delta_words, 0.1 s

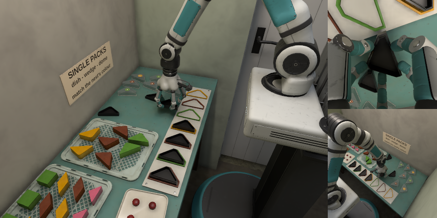R 24 603 805, 0 100 0, -100 0 5, 58, tips 0 -36 146, 34 -11 146, 23 30 146, -22 29 146, -35 -12 147. Base. Camera 662, 0 62 78, 100 0 0

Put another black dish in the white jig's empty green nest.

R right 58 down 5 near 14 ccw 1 close 15t500504499i493502498m493494497r506494497l509505497 B500500500
